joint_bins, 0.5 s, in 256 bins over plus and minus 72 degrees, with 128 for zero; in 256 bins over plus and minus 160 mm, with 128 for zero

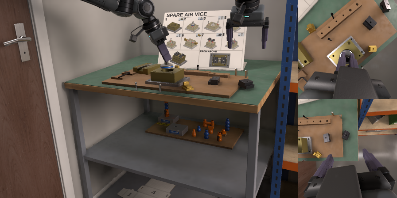R joints -53 15 12 121 -25 -42 21, 196 -319 183, 38 6 -92, 15 -99 0, 94. L joints -23 9 -38 98 3 -51 -16, 242 2 114, 26 -30 -92, -77 -64 0, 15. Torso joints 714. Base. Camera -798 -549 341, 80 50 -32, 51 -86 -6

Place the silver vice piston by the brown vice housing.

128 128 128 128 128 128 128 255 128 128 127 128 128 129 128 0 128 128 128 128
